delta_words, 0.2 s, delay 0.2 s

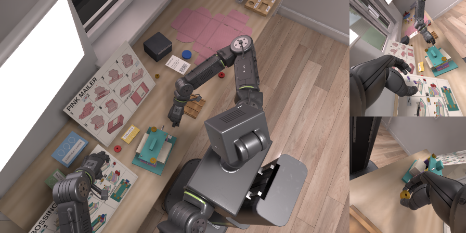R 40 1130 443, 0 100 0, -35 0 -94, 16, tips 12 24 104, 20 53 106, 4 52 105, -8 33 49, -18 33 44. L -227 854 161, 0 100 0, -17 0 -99, 40, tips 12 -13 104, 20 -66 105, 6 -66 105, -8 -34 55, -18 -33 50. Base. Camera 1178, 2 92 38, 100 -2 0

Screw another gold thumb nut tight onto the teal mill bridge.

R left 39 up 101 near 56 ccw 21 close 15t503525490i498485495m500490495r500501499l500500499 L right 0 tipaway 0 close 1t500501500i500500500m500500500r500500500l500500500 B500500500
